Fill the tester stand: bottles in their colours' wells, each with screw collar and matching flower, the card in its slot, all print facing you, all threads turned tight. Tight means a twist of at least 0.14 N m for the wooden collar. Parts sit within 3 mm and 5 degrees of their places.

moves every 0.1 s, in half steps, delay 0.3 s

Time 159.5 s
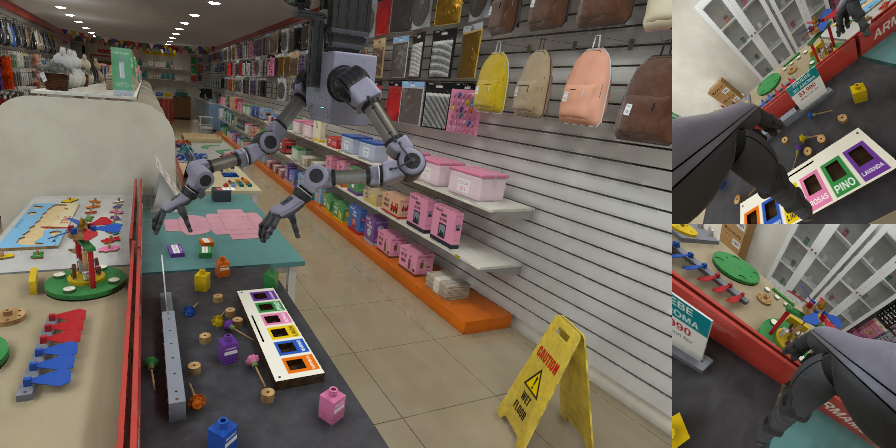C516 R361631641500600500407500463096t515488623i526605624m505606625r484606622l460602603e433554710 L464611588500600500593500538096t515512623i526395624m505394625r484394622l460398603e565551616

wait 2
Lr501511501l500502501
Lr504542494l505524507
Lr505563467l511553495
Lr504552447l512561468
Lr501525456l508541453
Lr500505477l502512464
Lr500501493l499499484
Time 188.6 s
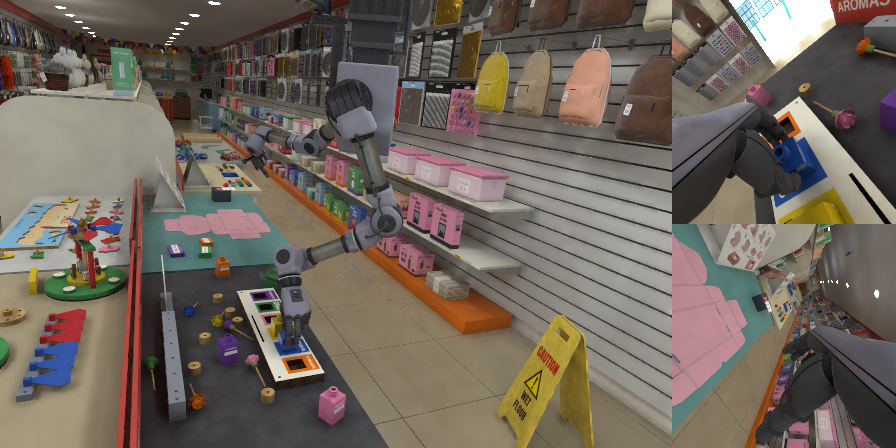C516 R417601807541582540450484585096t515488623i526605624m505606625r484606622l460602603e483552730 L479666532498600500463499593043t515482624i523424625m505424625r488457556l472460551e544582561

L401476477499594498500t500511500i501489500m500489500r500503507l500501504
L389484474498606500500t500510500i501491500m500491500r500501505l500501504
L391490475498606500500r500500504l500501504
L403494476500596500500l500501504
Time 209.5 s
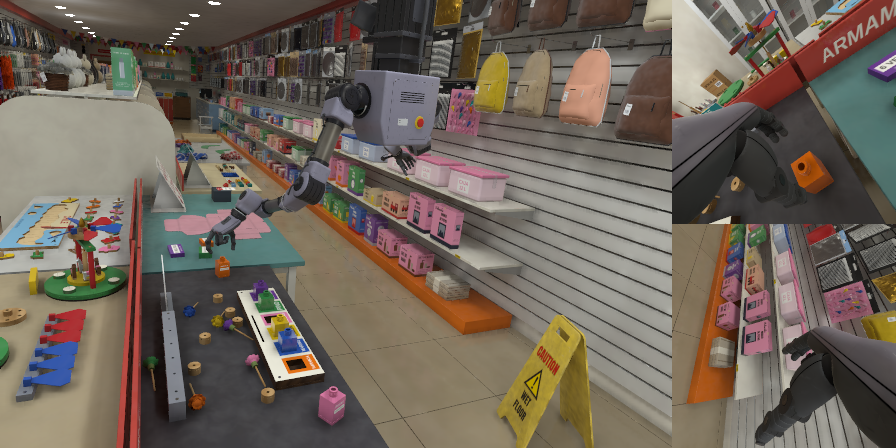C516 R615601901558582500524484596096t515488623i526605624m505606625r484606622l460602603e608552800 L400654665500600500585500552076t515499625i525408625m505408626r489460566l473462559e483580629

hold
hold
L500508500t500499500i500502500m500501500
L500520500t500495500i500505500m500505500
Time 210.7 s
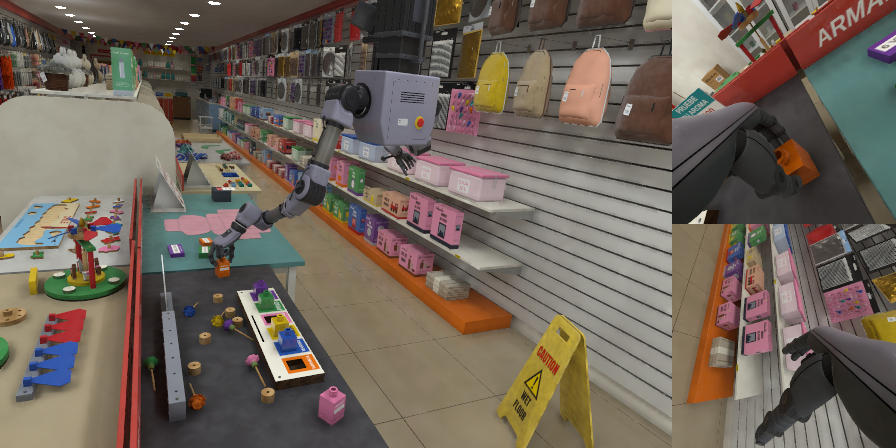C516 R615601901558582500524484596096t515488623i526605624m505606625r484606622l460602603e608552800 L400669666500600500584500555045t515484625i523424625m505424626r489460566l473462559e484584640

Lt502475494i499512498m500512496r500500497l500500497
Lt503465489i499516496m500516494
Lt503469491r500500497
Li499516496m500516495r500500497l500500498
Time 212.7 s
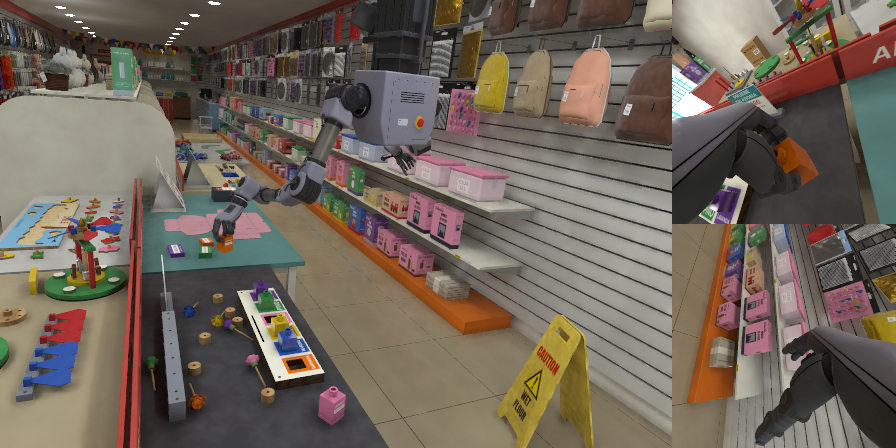C516 R615601901558582499524484596096t515488623i526605624m505606625r484606622l460602603e608552800 L402643665500600500559500580039t515482624i523428625m505428625r488457556l472460551e480581633

Lt501485497i500507498m500507498 B488508528
Lt501486497 B484511539
Lt501487498 B479514549
Lt501485498 B475517558
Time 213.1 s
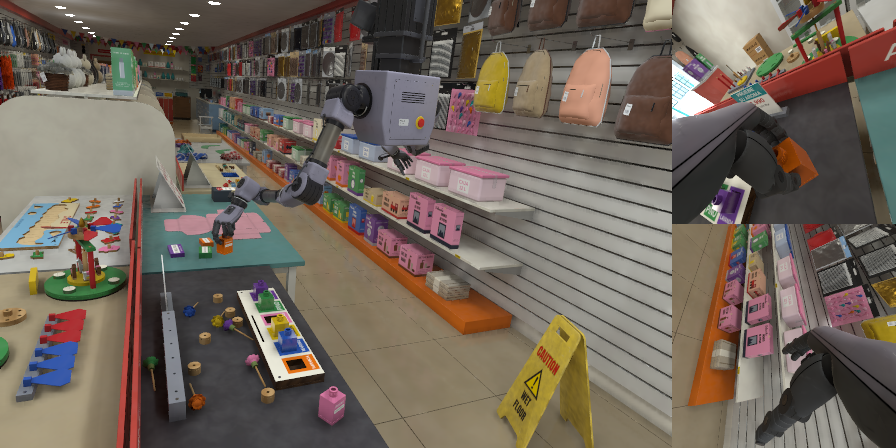C516 R608601900558582501521484596096t515488623i526605624m505606625r484606622l460602603e606552799 L403643658500600500557500582039t515482624i523428626m505428626r488457556l472460551e481581630

Lt502482497i499508499m500509498 B471519565
Lt502481496m500509497 B469521572
B467521576
Lt501483497 B466522578
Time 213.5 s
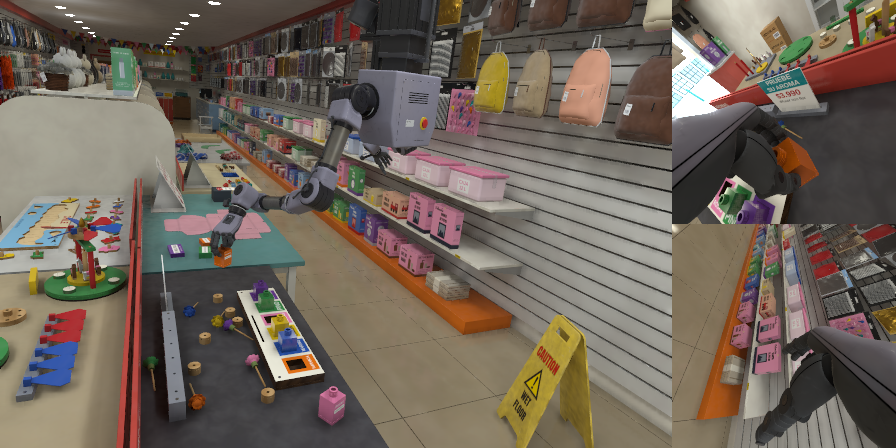C516 R576601894557582510506484599096t515488623i526605624m505606625r484606622l460602603e590551795 L410643623500600500544500590040t515482624i523428625m505428626r488457556l472460551e491581610

Lt501485497m500508497 B465522579
Lt501486498i500508499m500508498 B467521576
Lt501487498i500507499m500507498 B469520573
B470519570
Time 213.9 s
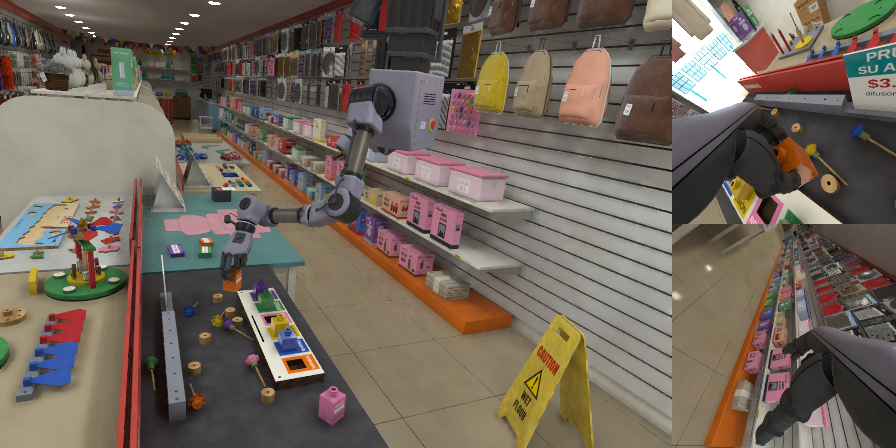C516 R530601876553582523483484597096t515488623i526605624m505606625r484606622l460602603e567551783 L431643573500600500522500598039t515482624i523427626m505428626r488457556l472460551e512581580

Lt501487498 B472518563
Lt501488498i500506498m500506498 B476516554
B480514546
B485510536
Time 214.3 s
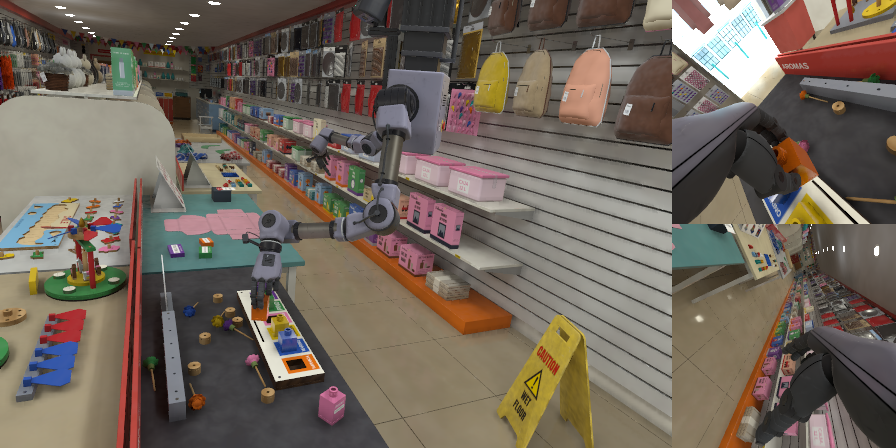C516 R492601849547582534463484591096t515488623i526605624m505606625r484606622l460602603e548551766 L461643533500600500500500600040t515482624i523428626m505428626r488457556l472460551e539581556

Lt501485497i500507499m500507498 B490507525
Lt501482497i499508499m500509498 B495504513
Lt501481496i499509498m500509497
hold
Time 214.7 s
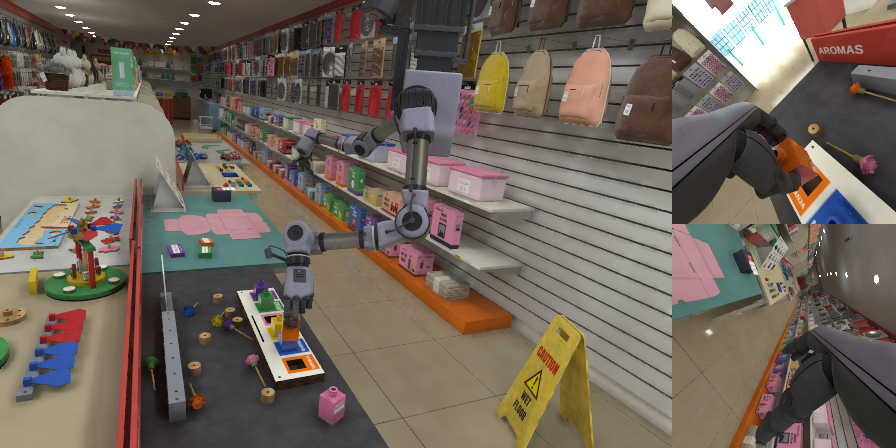C516 R472601830542582540451484586096t515488623i526605624m505606625r484606622l460602603e538552753 L482643512500600500487500599040t515482624i523428625m505428626r488457556l472460551e559581544

Lt502483497
hold
hold
L501516502500492500500
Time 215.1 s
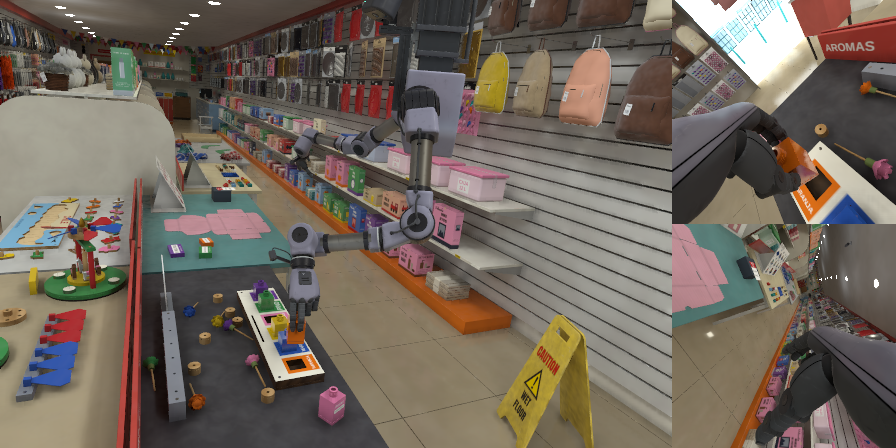C516 R470601828541582540450484585096t515488623i526605624m505606625r484606622l460602603e536552751 L484643510500600500486500599039t515482624i523428625m505428626r488457556l472460551e562581542

L503536503500482500500
L505558505500474500500t501483497i500508499m500508498
L507570506500470500500
L505560505500478500500
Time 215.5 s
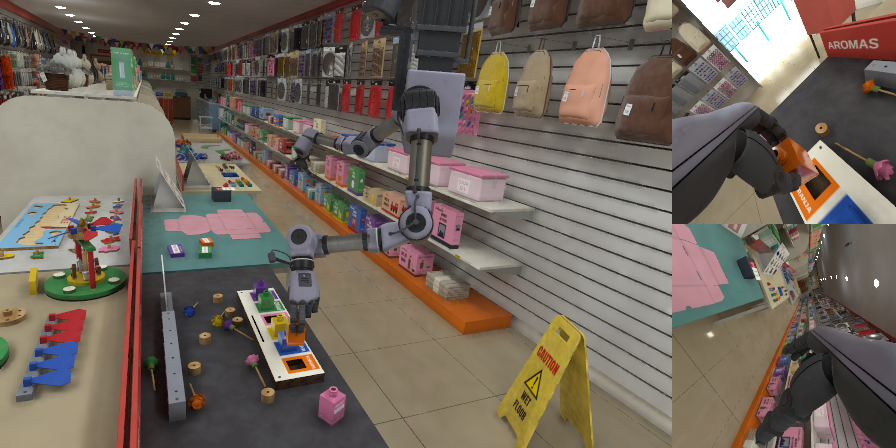C516 R470601828541582540450484585096t515488623i526605624m505606625r484606622l460602603e536552751 L485646510500600500482500598039t515482624i523428625m505428625r488457556l472460551e561581543

L503542503500488500500
L500520500t501485497i500507498
L500506498500498500500i500507499m500507498
Lt501486498
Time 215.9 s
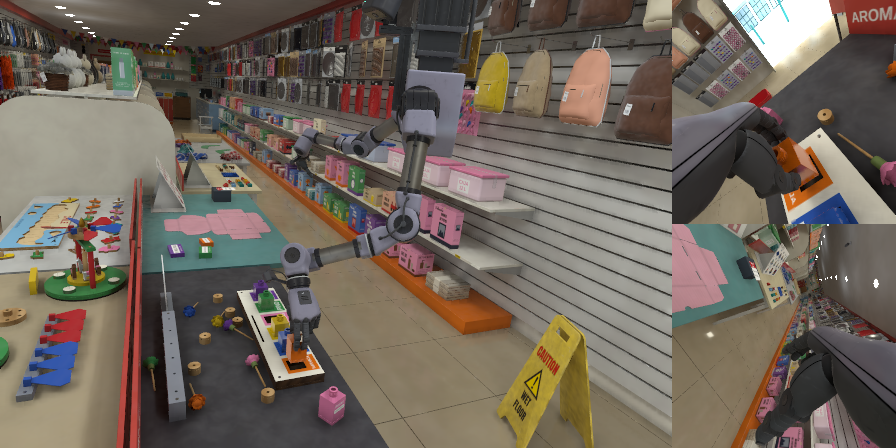C516 R470601828541582540450484585096t515488623i526605624m505606625r484606622l460602603e536552751 L486659512500600500465500594039t515482624i523428626m505428626r488457556l472460551e554584551

hold
hold
hold
Lt501487498
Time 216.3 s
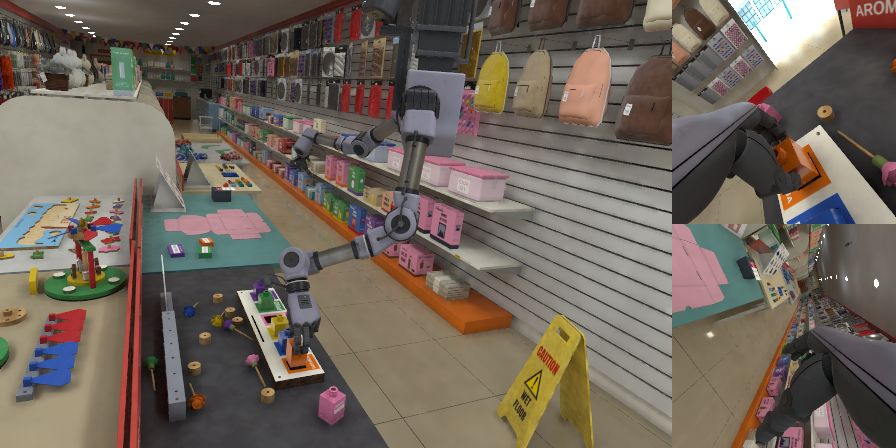C516 R470601828541582540450484585096t515488623i526605624m505606625r484606622l460602603e536552751 L486661511500600500463500593039t515482624i523428626m505428626r488457556l472460551e552585552

L500504500500502498500i500506499
L500508502m500506498
L498510501499502498500t501488498
L500510500
L500512500
L502512500t501487498
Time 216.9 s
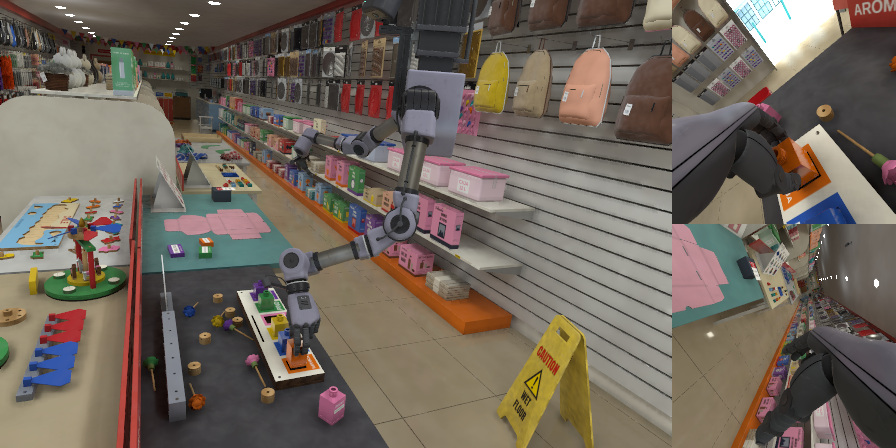C516 R470601828541582540450484585096t515488623i526605624m505606625r484606622l460602603e536552751 L486662512501600500464500593040t515482625i523428626m505428626r488457556l472460551e552585553

L500510500
L500510500
L498510500
L498510500
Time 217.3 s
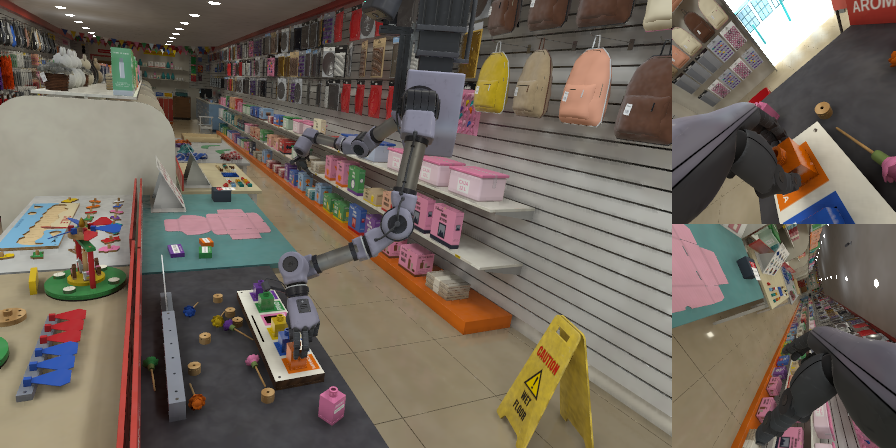C516 R470601828541582540450484585096t515488623i526605624m505606625r484606622l460602603e536552751 L486664512502600500465501594040t515482625i523428626m505428626r488457556l472460551e550585554

L500510500
L502508500
hold
hold
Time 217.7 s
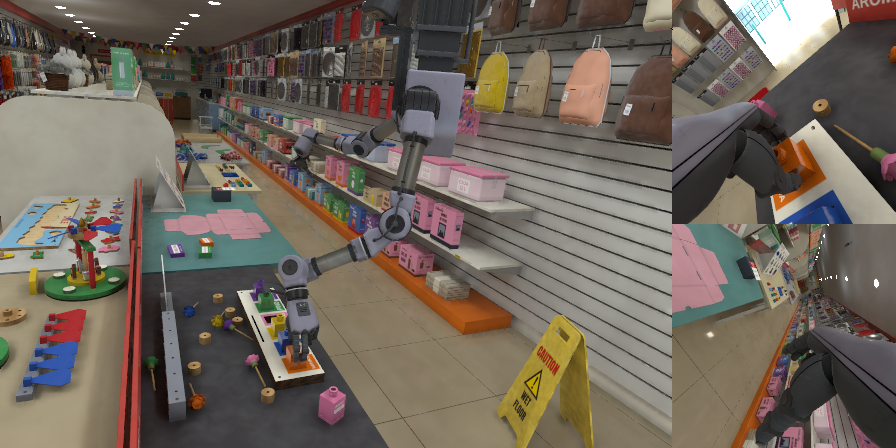C516 R470601828541582540450484585096t515488623i526605624m505606625r484606622l460602603e536552751 L486667512502600500465501593040t515482625i523428626m505428626r488457556l472460551e549585555

L498502500t501491499i500504499m500505499
Lt500497500i500501500m500501500
Lt500501500i500499500m500499500
L500496500
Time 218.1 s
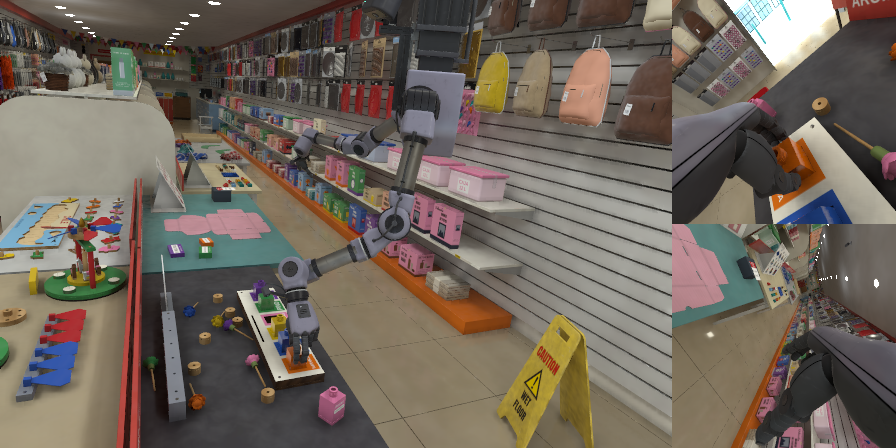C516 R470601828541582540450484585096t515488623i526605624m505606625r484606622l460602603e536552751 L486668512502600500464501593040t515482625i523428626m505428626r488457556l472460551e548585556

L500480498t501501500i500499500m500499500
L504462493500504500500i500499500m500499500
L517446475500516500500t500503500i500497500m500497500
L531440452500530500500t500507500i501492500m500492500r500501503l500501503
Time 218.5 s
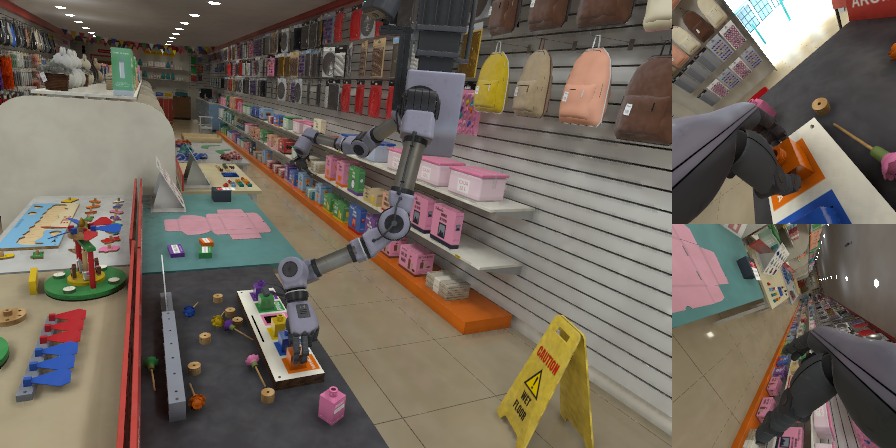C516 R470601828541582540450484585096t515488623i526605624m505606625r484606622l460602603e536552751 L486668512502600500464501593043t514484625i523426626m505426626r488457556l472460551e548585555

L549454421502546500500t500509500i501490500m500490500r500502506l500501504
L560474402502560500500t500510500i501489500m500489500r500502508l500501504
L569486391500568500500t500510499i501489499m500489499r500502506l500501505
L569492390500570502500m500492499r500501504l500501504
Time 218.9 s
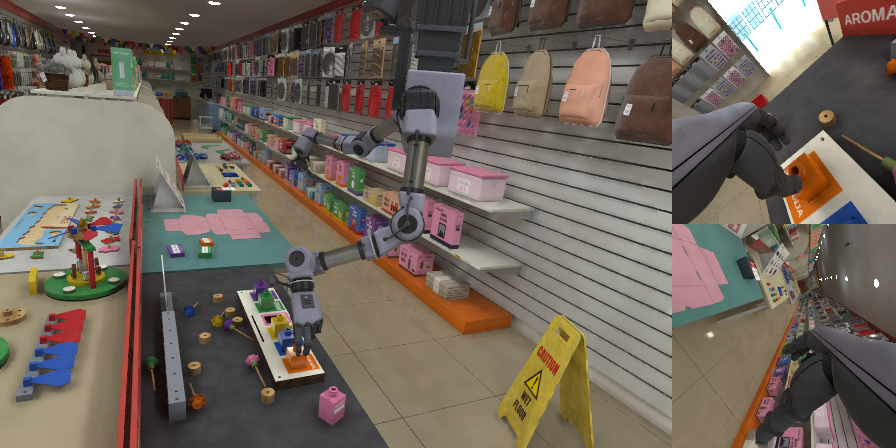C516 R470601828541582540450484585096t515488623i526605624m505606625r484606622l460602603e536552751 L489657506501600499476501597049t515487625i523423626m505423626r488458556l472460551e559583546

L562498400501564502500t500503500r500500503l500501504
L554504415501556502500i500498500
L535510443501536502500
L520514470500518500500
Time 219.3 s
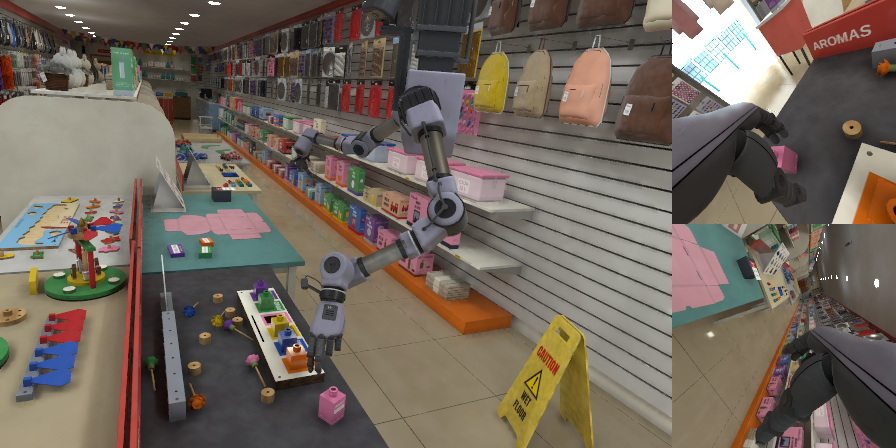C516 R470601828541582540450484585096t515488623i526605624m505606625r484606622l460602603e536552751 L503653484501600499523501597074t515498624i524410625m505410625r489460564l473462557e579565523

L507512487500508500500
L503508495
hold
hold
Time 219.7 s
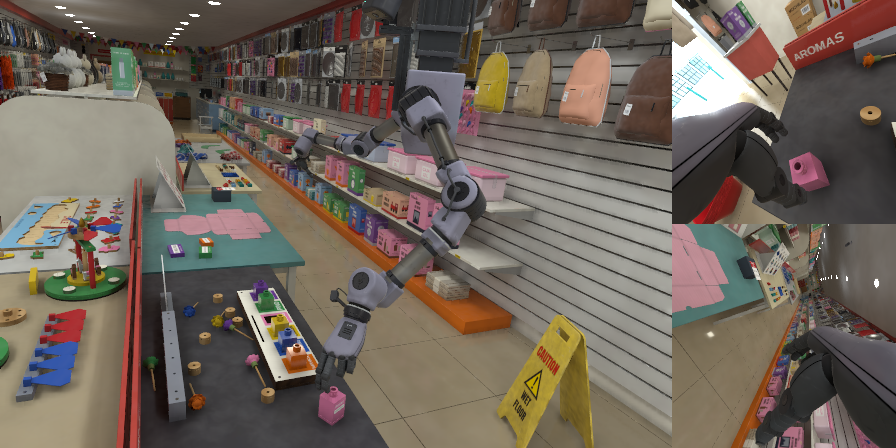C516 R470601828541582540450484585096t515488623i526605624m505606625r484606622l460602603e536552751 L511655471500600500550500586076t515499625i525407625m505408625r489460566l473462559e582555515

hold
L500506502500508500500t500498500i500505500m500504500
L497516503500518500500t500494500i499508500m500507500
L497530503500522500500t500491500i499511500m500510500
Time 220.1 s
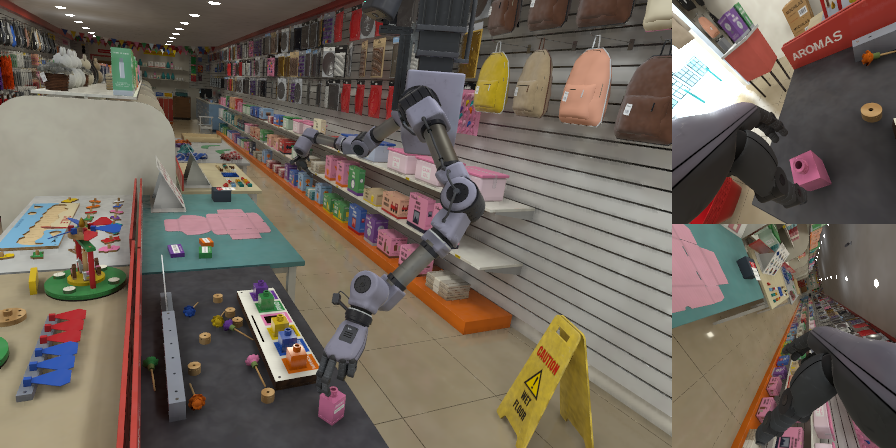C516 R470601828541582540450484585096t515488623i526605624m505606625r484606622l460602603e536552751 L511656470500600500551500586076t515499625i525407625m505408625r489460566l473462559e582556516

L497544503500522500500t500489500i499511500m500511500
L497550503500516502500t500490500i499511500m500511500
L500546502t500490500i499510500m500511500
L500532502t500490500i500505500m500505500
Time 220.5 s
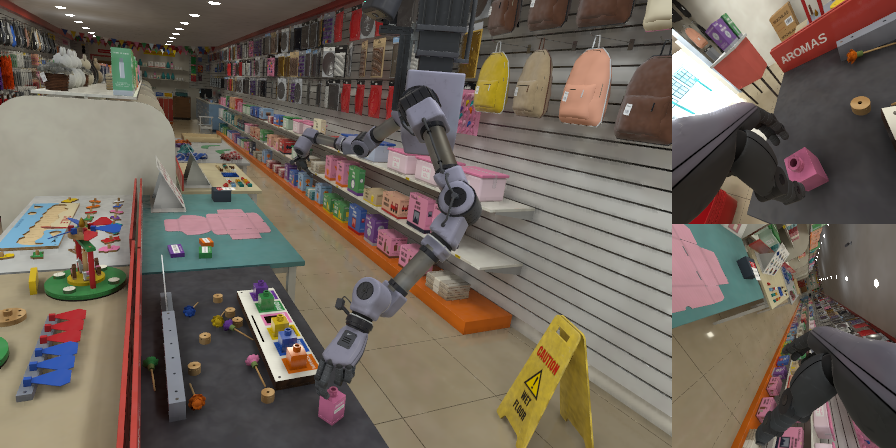C516 R470601828541582540450484585096t515488623i526605624m505606625r484606622l460602603e536552751 L511661471500600500562500579061t515492625i524417625m505416625r489460566l473462559e582559518

L500518502t500502500i500501500m500501500
L500508500t501493499i500503500m500503499r500500499l500500499
Lt502480495i499510498m500510497r500500497l500500498
Lt503467490i499516496m500515495l500500497
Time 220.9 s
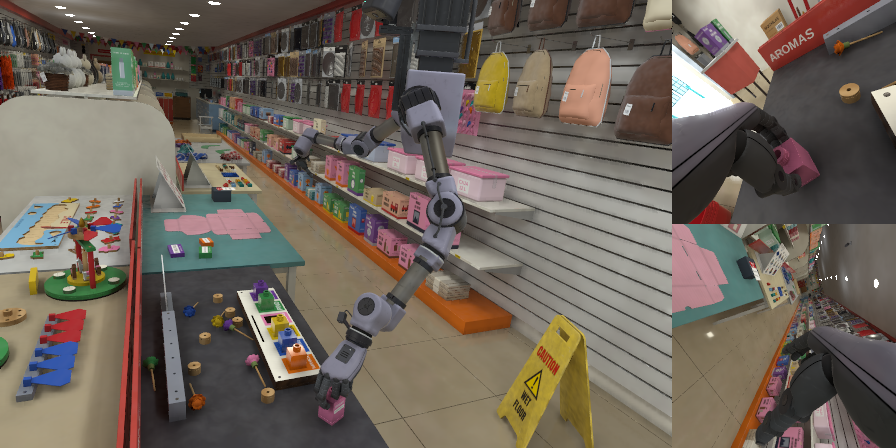C516 R470601828541582540450484585096t515488623i526605624m505606625r484606622l460602603e536552751 L510669472499600500565501576042t514483625i523426625m505426625r489460566l473462559e576567525

Lr500500497
Lt503469491i499518496m500517495r500500497l500500498
Lt503472492i499517496m500516495l500500498
L500498500t502475494i499515497m500514496r500500497l500500498
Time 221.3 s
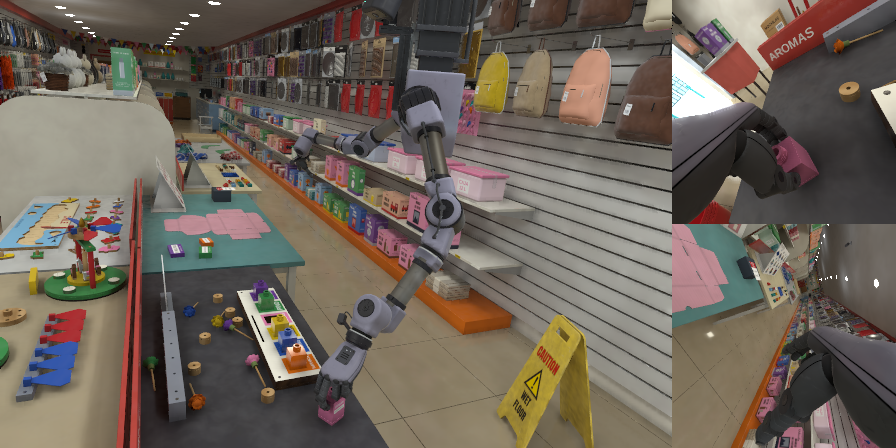C516 R470601828541582540450484585096t515488623i526605624m505606625r484606622l460602603e536552751 L510670472499600500565501576038t515481624i523427625m505427625r489460563l473462557e576568526

L498490500t502479495i499512498m500511497r500500497l500500498
L497478503500498500500t502483496i499510498m500509497l500499498
L489464520500494500500t501486497i499508498m500508498r500499497l500499498
L480452540500488500500t501489498i499507498m500507498l500499498
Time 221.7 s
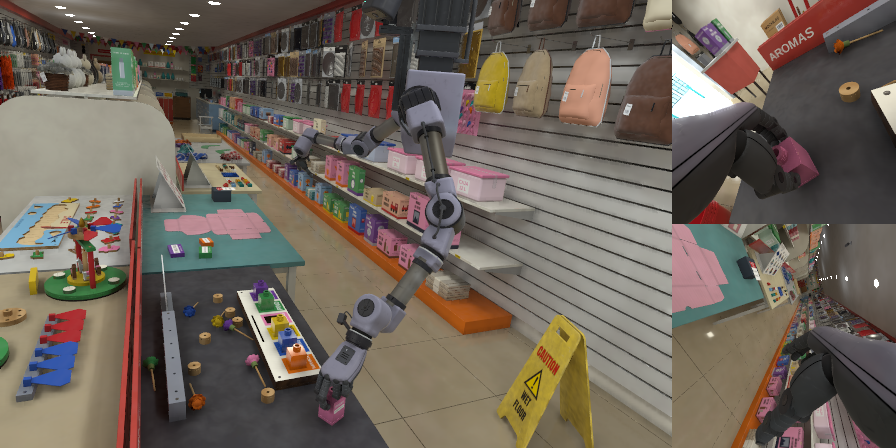C516 R470601828541582540450484585096t515488623i526605624m505606625r484606622l460602603e536552751 L510670472499600500565501576038t515481624i523428625m505428625r489460560l473462555e576568526

L467444566500480500500m500506499l500499498
L460444585500474498500t502483497i499508498m500508498r500499499
L454446594500470498500t502480496i499510498m500509497l500499499
L450444599500468500500t502479496m500510497r500498499
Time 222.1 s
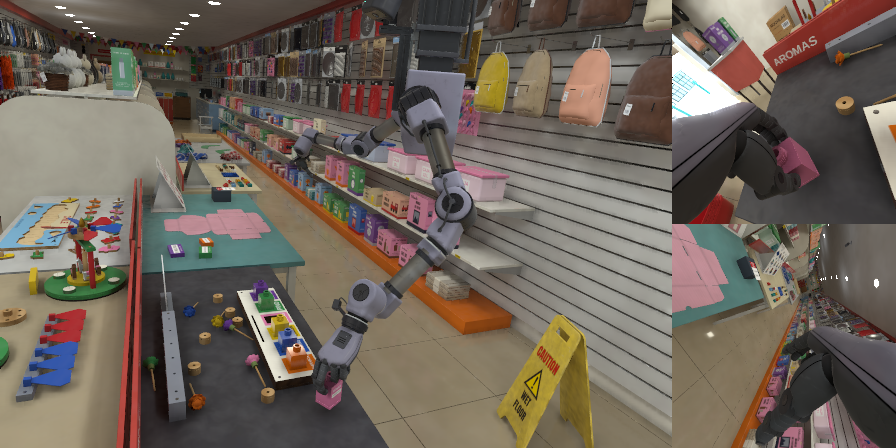C516 R470601828541582540450484585096t515488623i526605624m505606625r484606622l460602603e536552751 L507661478499600499560501580040t515483624i523428625m505428625r488459557l473461552e581563522

L450448601502468500500
L450458601502468500500m500509497l500499500
L447470604500468500500
L446480608500468500500t502481496
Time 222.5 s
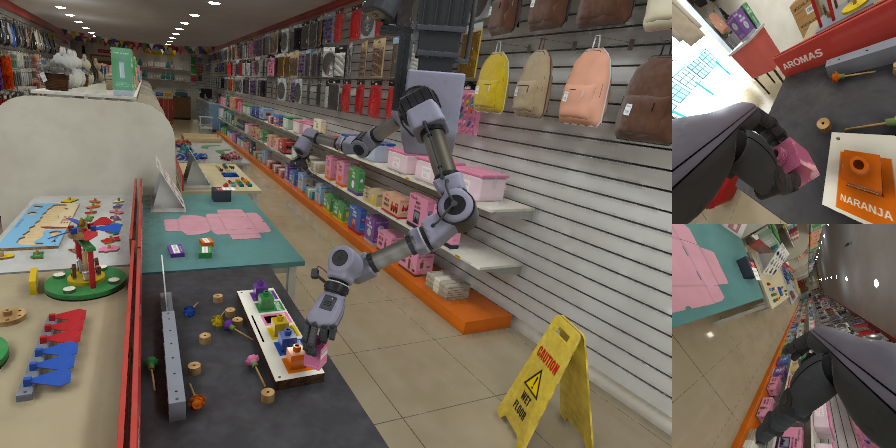C516 R470601828541582540450484585096t515488623i526605624m505606625r484606622l460602603e536552751 L498649498499600499541501591039t515482624i523428625m505429625r488457556l472460551e583564524

L446488608500466498500
L444492610500466498500
L444496610500466500500
L446500608500466500500
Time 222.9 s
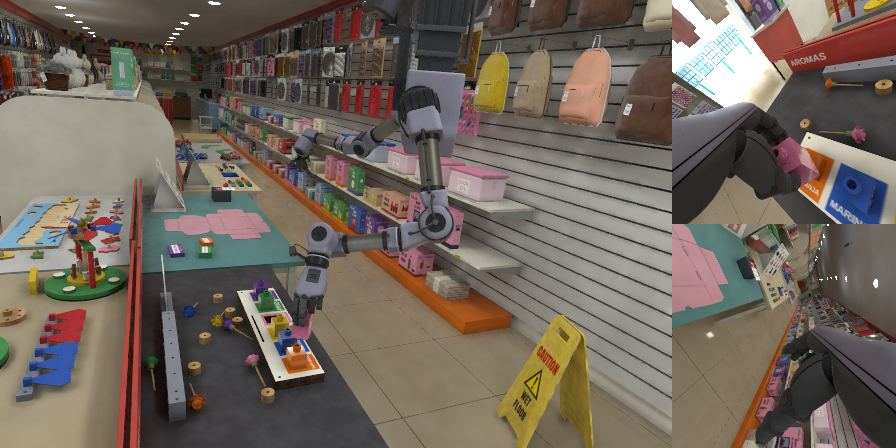C516 R470601828541582540450484585096t515488623i526605624m505606625r484606622l460602603e536552751 L487643520499600499517501599039t515482624i523428625m505428625r488457556l472459551e575580543

L446506608500466500500
L448512607500468500500
L452530599502470500500
L457550590502472500500
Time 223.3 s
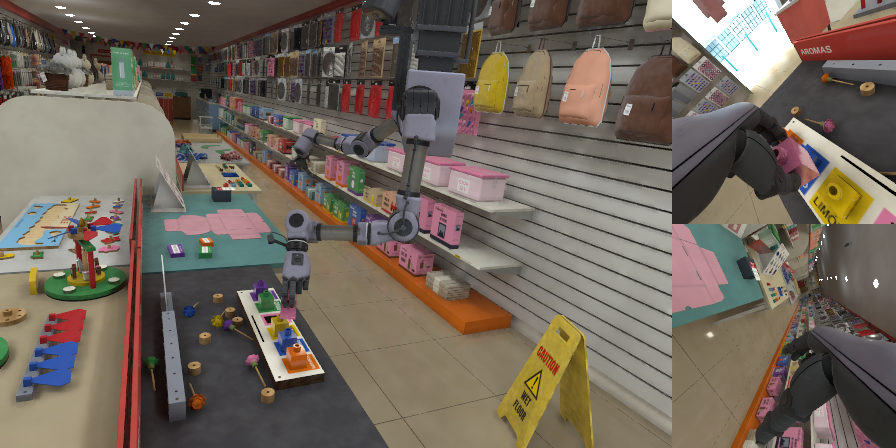C516 R470601828541582540450484585096t515488623i526605624m505606625r484606622l460602603e536552751 L476643544500600499491501600039t515482624i523428625m505428625r488457556l472459551e558589570

L463562573500476500500
L472562555500482500500
L484548531502490500500
L495532513502496500500
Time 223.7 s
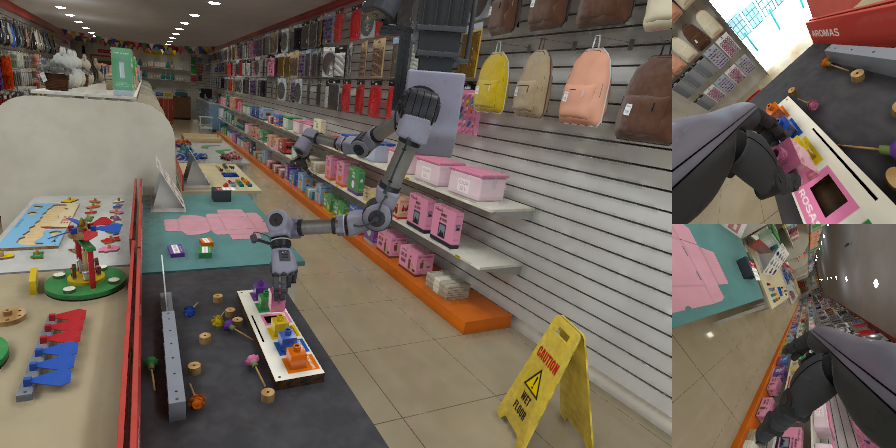C516 R470601828541582540450484585096t515488623i526605624m505606625r484606622l460602603e536552751 L466651565500600500470500595039t515482624i523428625m505428625r488457556l472459551e540587589

L501516504
L500506502
hold
hold
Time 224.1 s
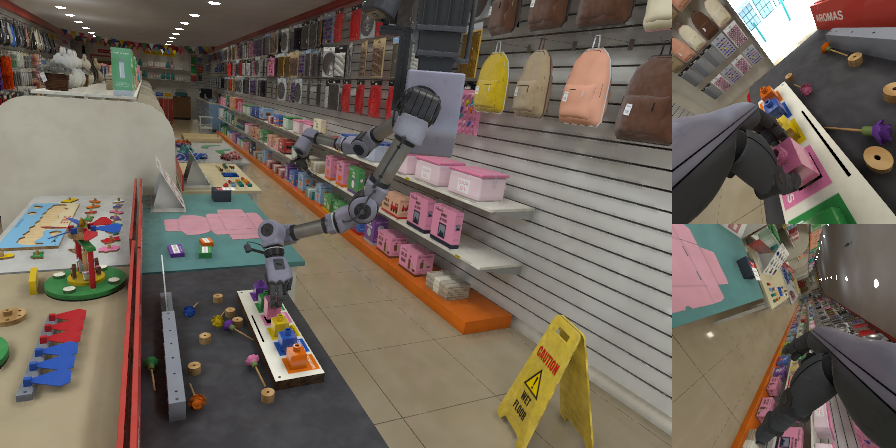C516 R470601828541582540450484585096t515488623i526605624m505606625r484606622l460602603e536552751 L463660571500600500463500593039t515482624i523428625m505428625r488457556l472459551e529583594

hold
hold
L500502498
L500506498499500498500
L498508500
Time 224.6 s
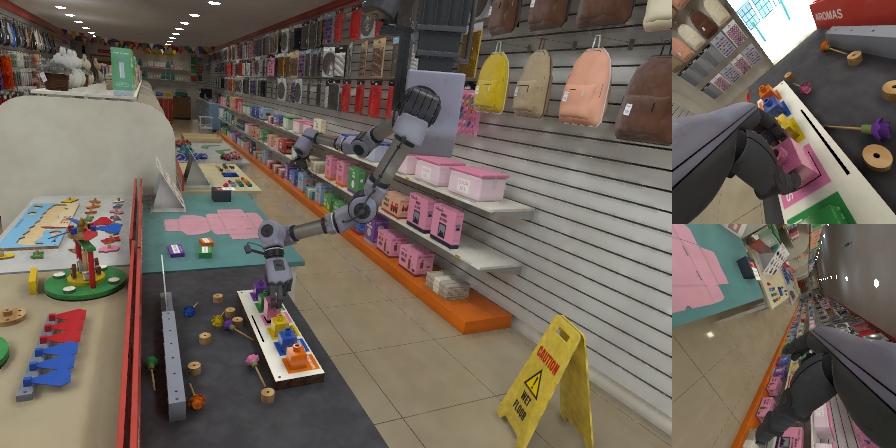C516 R470601828541582540450484585096t515488623i526605624m505606625r484606622l460602603e536552751 L462661571500600500463500593039t515482624i523428625m505428625r488457556l472459551e529583594

L496510501
L500510500t501482497
L500510498
L500512500
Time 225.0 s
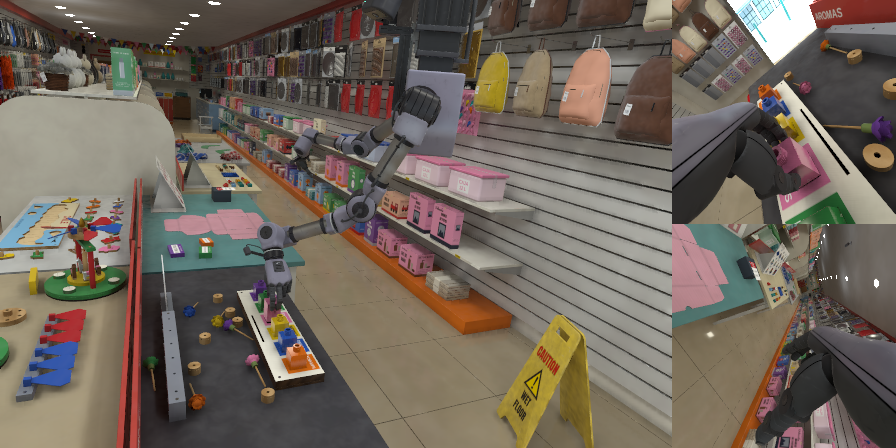C516 R470601828541582540450484585096t515488623i526605624m505606625r484606622l460602603e536552751 L462662571501600499463501593039t515482624i523428625m505428625r488457556l472459551e528583594

L500496500
hold
hold
hold
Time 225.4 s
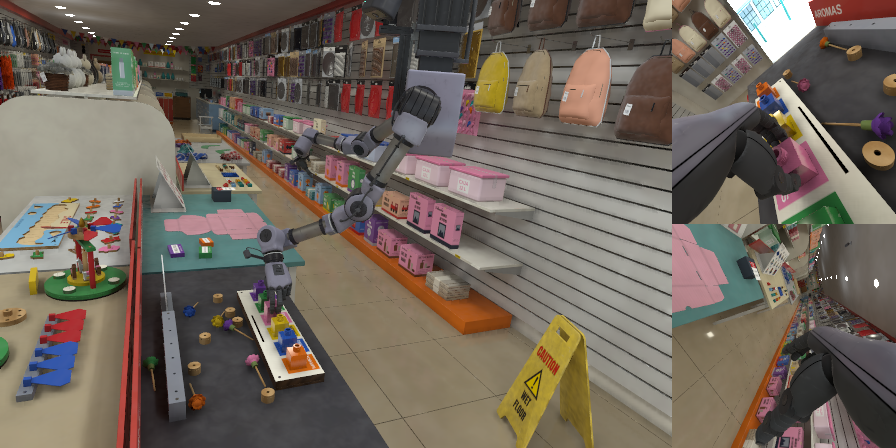C516 R470601828541582540450484585096t515488623i526605624m505606625r484606622l460602603e536552751 L462664571501600499463501593039t514483624i523429625m505429625r488457556l472459551e526582594

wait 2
L498496501
L498494501
L498490501
L500488500
L502490499
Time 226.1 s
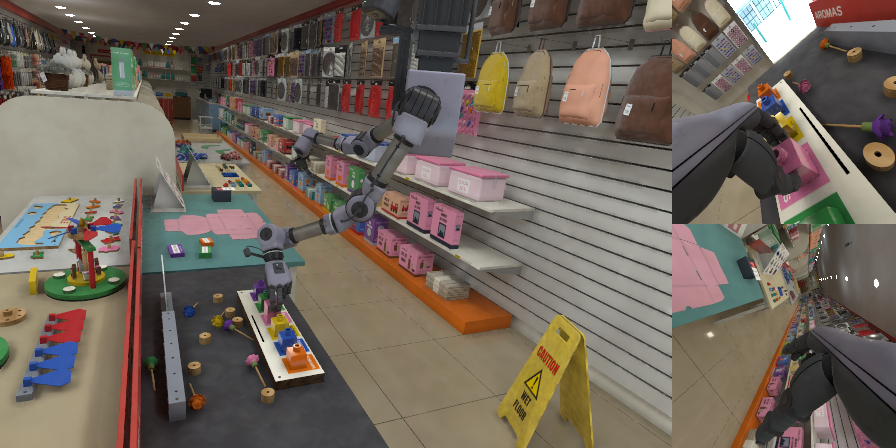C516 R470601828541582540450484585096t515488623i526605624m505606625r484606622l460602603e536552751 L462663571501600499463501593039t514483624i523429625m505429625r488457556l472459551e527582594

L502494500
L500496500
hold
hold
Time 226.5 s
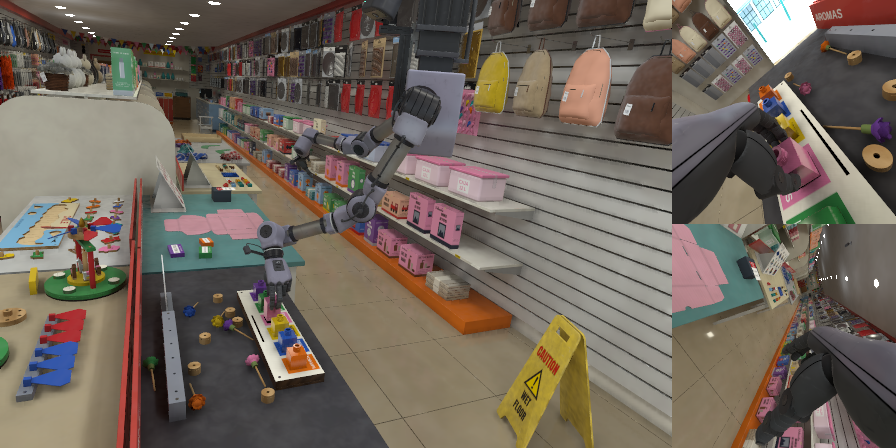C516 R470601828541582540450484585096t515488623i526605624m505606625r484606622l460602603e536552751 L462661571501600499463501593039t514483624i523429625m505429625r488457556l472459551e528583594

hold
L500502500
L502506499
L502510499
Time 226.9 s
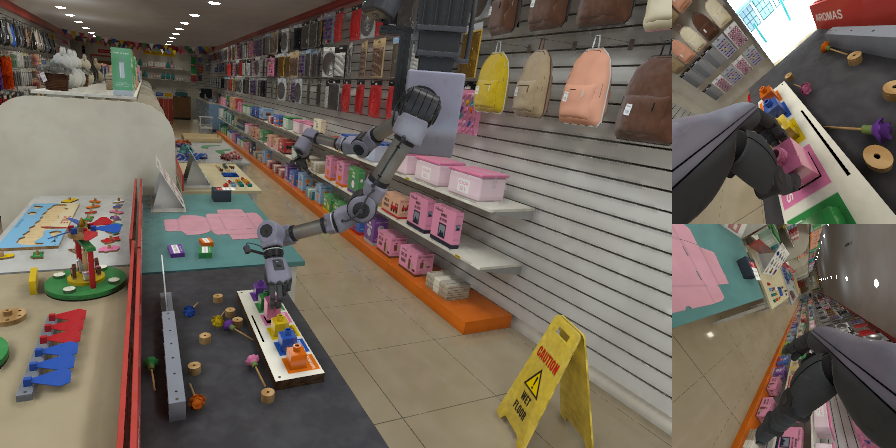C516 R470601828541582540450484585096t515488623i526605624m505606625r484606622l460602603e536552751 L462661571501600499463501593039t514483624i523429625m505429625r488457556l472459551e528583594

L502510500
L498510500
L498510500
L500510500
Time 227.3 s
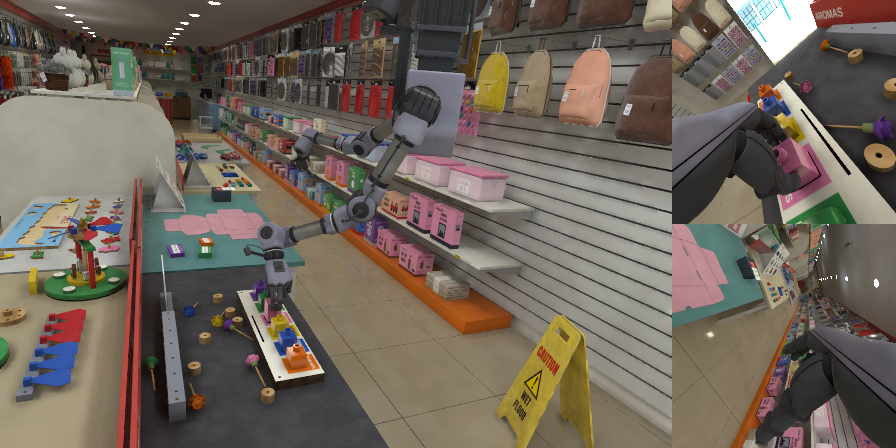C516 R470601828541582540450484585096t515488623i526605624m505606625r484606622l460602603e536552751 L463662571501600499463501593039t514483624i523429625m505429625r488457556l472459551e528583594

L500510500
L500510500
L498510500
L500510500
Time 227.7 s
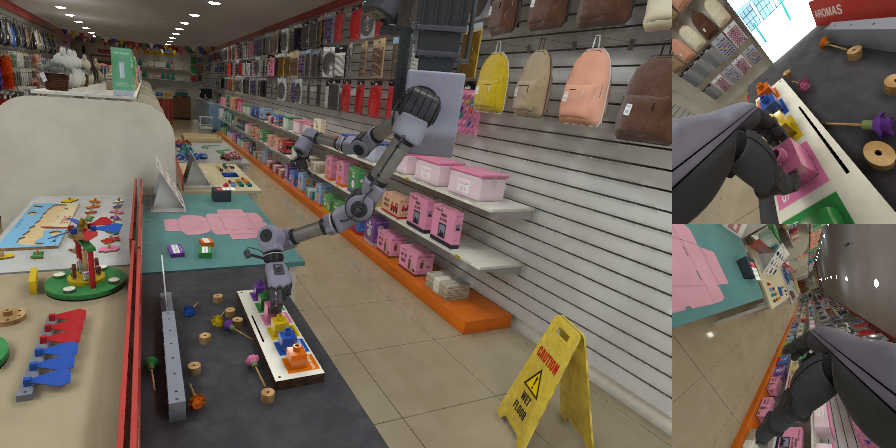C516 R470601828541582540450484585096t515488623i526605624m505606625r484606622l460602603e536552751 L463665571501600499463501593039t514483624i523429625m505429625r488457556l472459551e526582594

L500510500
L500506500
hold
hold
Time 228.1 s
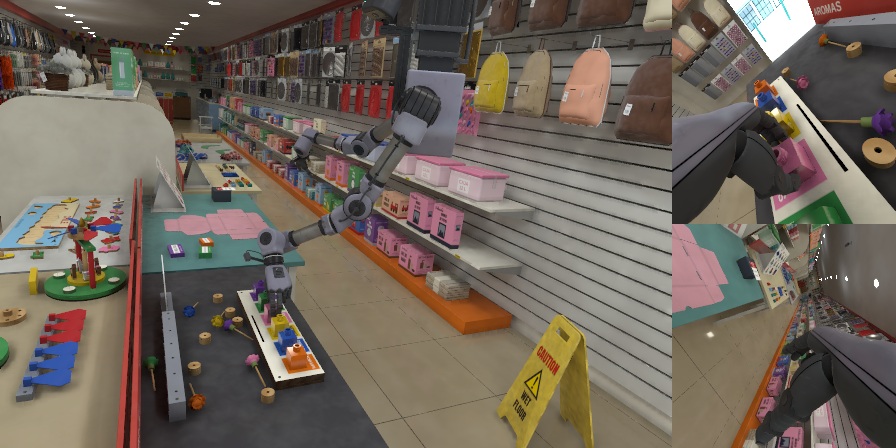C516 R470601828541582540450484585096t515488623i526605624m505606625r484606622l460602603e536552751 L463667571501600499463501593039t514483624i523429625m505429625r488457556l472459551e525581594

L500502500t502486498i500506499m500506498
Lt501495500i500502500m500502500
Lt500501500i500499500m500499500
L500498500
L502482500t500501500i500499500m500499500
L502464499500506500500i500499500m500499500
L504450493500522500500t500503500i500497500m500497500
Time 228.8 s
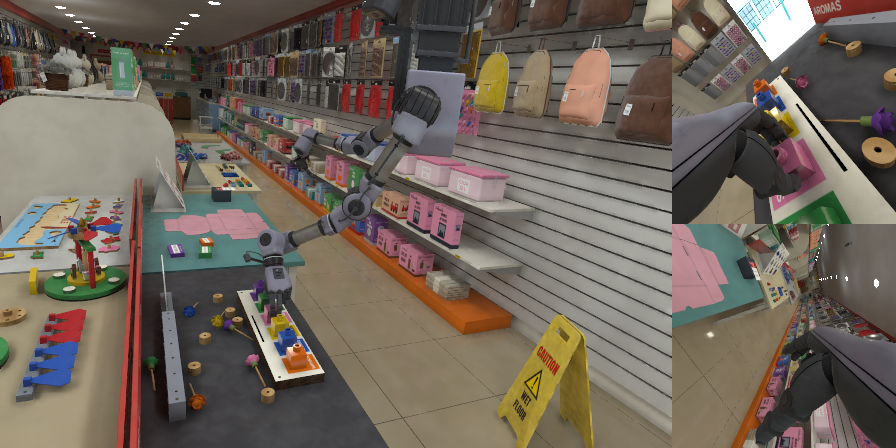C516 R470601828541582540450484585096t515488623i526605624m505606625r484606622l460602603e536552751 L462668571501600499463501593041t514484625i523428625m505428625r488457556l472459551e524581594

L510442486500540500500t500506500i501492500m500492500r500501503l500501502
L518448478500564500500t501508500i501490500m500489500r500503506l501502505
L521462472500576500500t501507500i501490500m500490500r500503506l501503506
L519474474500566500500t501503500r500502507l500502506
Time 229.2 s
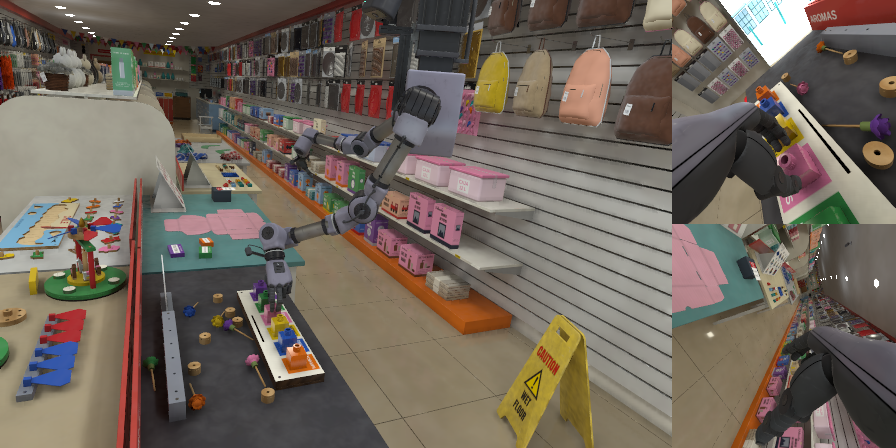C516 R470601828541582540450484585096t515488623i526605624m505606625r484606622l460602603e536552751 L463661570501600500470501595044t514485625i523426625m505426625r488457556l472459551e531584594

L511486482500544500500
L502494492500524502500
L500498498r500500502l500500501
L500500500
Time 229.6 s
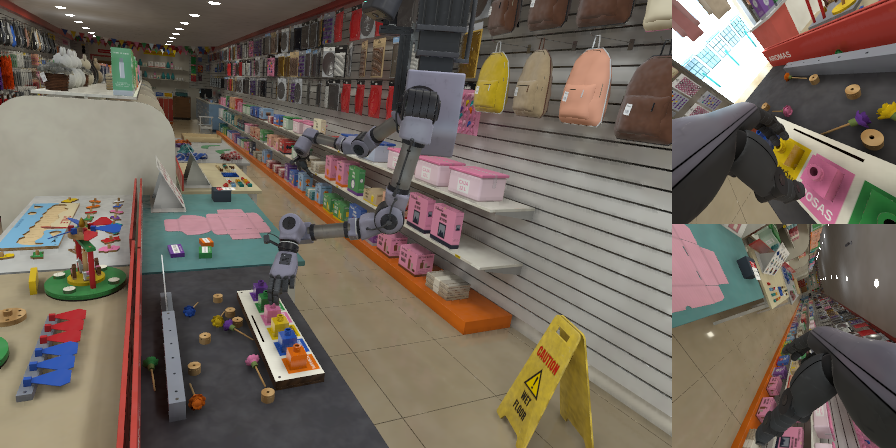C516 R470601828541582540450484585096t515488623i526605624m505606625r484606622l460602603e536552751 L467652565501600500517500599064t515493625i524415625m505415625r489460562l473462557e551589589

hold
B500500499
B500500490
B500500473
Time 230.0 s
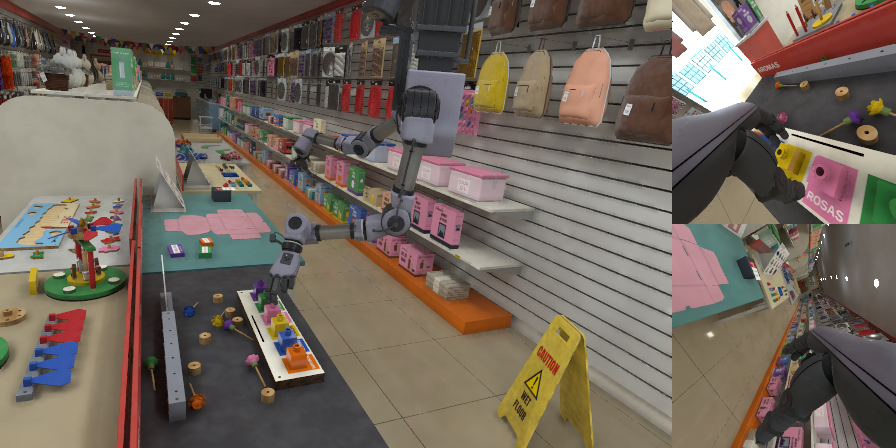C516 R470601828541582540450484585096t515488623i526605624m505606625r484606622l460602603e536552751 L467651564500600500528500596064t515493625i524414625m505414625r489460566l473462559e555590588

B501500456
B501500444
B501500440
B501500442
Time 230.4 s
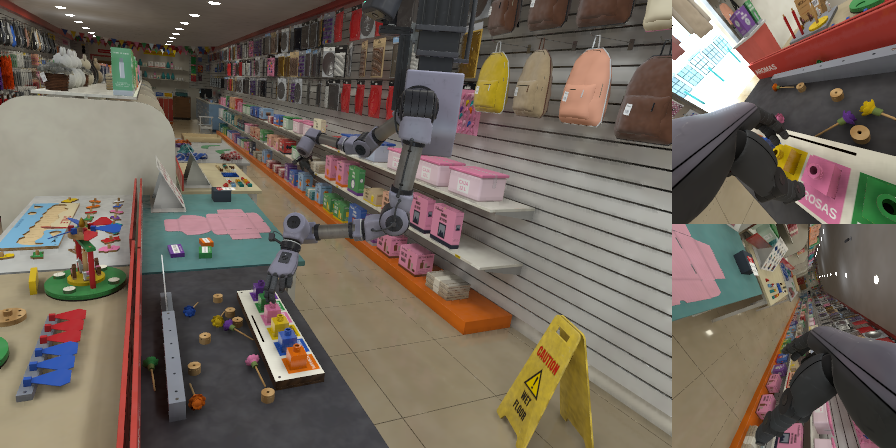C516 R477601831543582539453484587096t515488623i526605624m505606625r484606622l460602603e540552753 L464651568500600500531500595064t515493625i524414625m505414625r489460566l473463559e553590589

B501500452
B501500470
B500500489
L499500498500500500500
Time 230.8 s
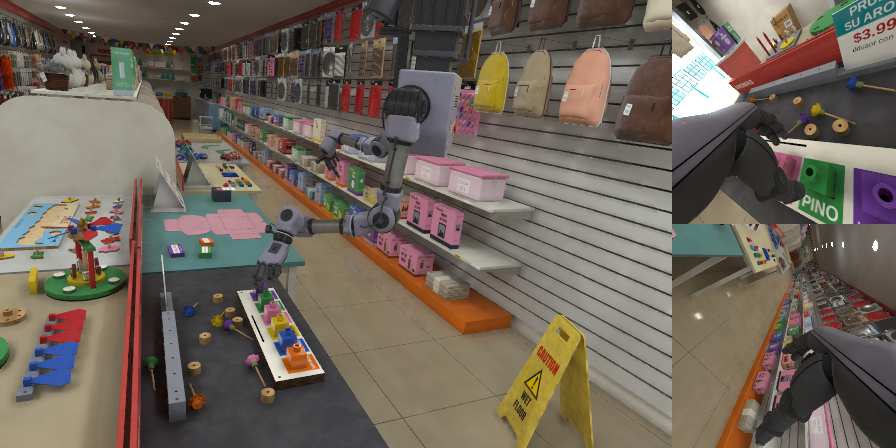C516 R512601846549582531468484593096t515488623i526605624m505606625r484606622l460602603e561552758 L454651589500600499547500589064t515493625i524414625m505414625r489460566l473463559e545590594

hold
hold
hold
hold
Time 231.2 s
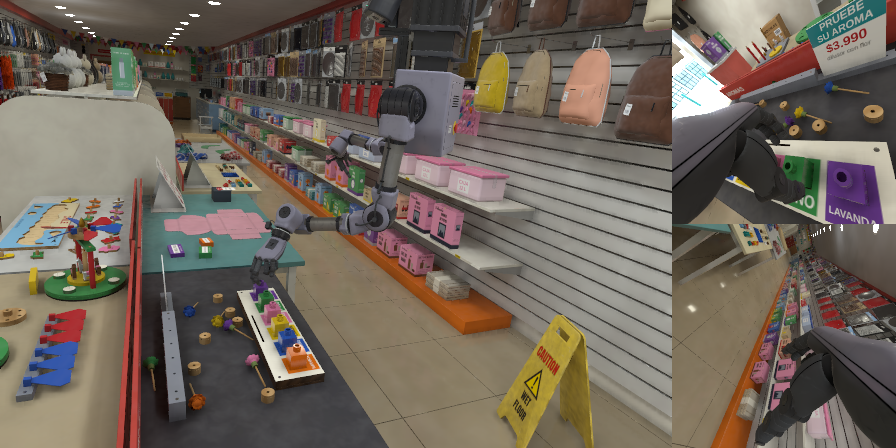C516 R523601850550582528474484595096t515488623i526605624m505606625r484606622l460602603e567552758 L452651595500600499551500586064t515493625i524414625m505414625r489460566l473463559e543590596

L496502493500514500500
L488506483500534500500
L480514466500560500500
L472518454500582500500
